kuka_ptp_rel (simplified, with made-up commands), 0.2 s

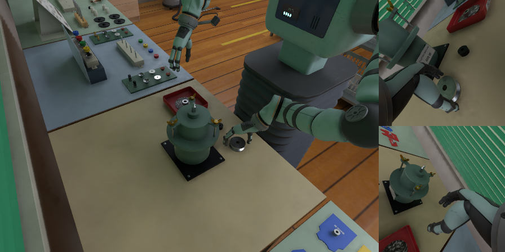R joints 68 74 -73 134 69 -70 82, 400 -167 265, 0 0 -100, 91 40 0, 54, tips 13 7 105, 20 72 105, 5 75 105. L joints 62 37 -113 116 20 -71 122, 302 65 23, 0 0 -100, -86 51 0, 72, tips 13 2 104, 20 -83 105, 5 -84 105. Torso joints 357. Base. Camera 761 421 686, -38 -57 -73, -84 54 2

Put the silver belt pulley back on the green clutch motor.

R: PTP_REL {A1 0.03, A2 -0.02, A3 0.00, A4 0.02, A5 0.02, A6 -0.05, A7 0.04}
R: GRIP(41.1)
R: SET_thumb({thumb_x 0.0, thumb_y 1.9, thumb_z 0.1})
R: SET_index({index_x 0.0, index_y -1.5, index_z 0.1})
R: SET_middle({middle_x 0.0, middle_y -3.9, middle_z 0.0})
L: PTP_REL {A1 -0.29, A2 -0.12, A3 -0.06, A4 -0.41, A5 -0.37, A6 0.24, A7 -0.02}
L: GRIP(69.9)
L: SET_index({index_x 0.0, index_y 1.0, index_z 0.1})
L: SET_middle({middle_x -0.1, middle_y 2.9, middle_z 0.0})
